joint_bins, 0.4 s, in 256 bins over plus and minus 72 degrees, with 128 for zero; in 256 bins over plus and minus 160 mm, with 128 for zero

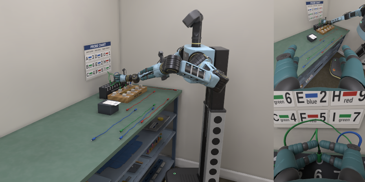R joints 44 55 -67 60 -56 -33 -132, 680 -533 135, 94 -35 -6, -35 -94 0, 1, tips 19 -10 107, 19 8 107, -19 12 108, -19 -12 108. L joints 139 106 -111 82 -37 103 -160, 362 461 392, 31 -86 -40, -94 -34 0, 112, tips 19 66 131, 19 -66 131, -19 -66 131, -19 66 131. Torso joints 773. Base. Camera 443 1759 685, 1 -96 -28, -100 -1 0

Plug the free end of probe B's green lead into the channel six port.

128 128 128 128 128 128 128 56 128 124 128 128 130 128 128 129 128 128 125 128 128 128 128 128 128 128 128 255 128 128 128 128 128 128 128 128 128 128 128 128 128 128 128 128
